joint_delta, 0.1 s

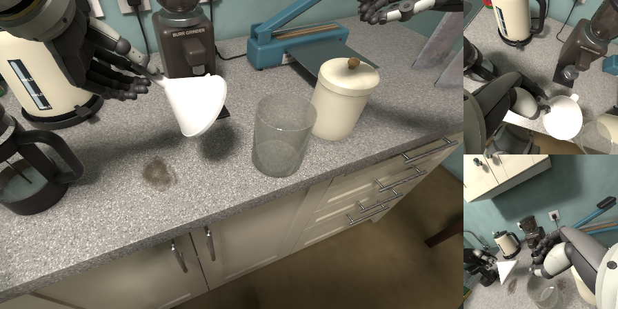R joints 31 65 19 126 -74 61 -124, 503 -228 289, 0 90 -45, 100 3 7, 30, tips 13 18 104, 18 61 105, 3 61 105, -10 62 102, -23 63 92. L joints 137 49 -101 128 -89 68 -28, 530 54 217, 11 -76 -64, -53 -59 61, 8, tips 13 -27 105, 18 -48 106, 3 -46 105, -10 -42 102, -23 -43 92. Torso joints 205. Camera 227 -12 388, 64 -10 -76, -16 -99 0

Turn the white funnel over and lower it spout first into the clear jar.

R491436459514475429516499t500500500i500500500m500500500r500499500l500500500 L473530522499492436521492t502488497i499510496m501502499r500500500l500500500
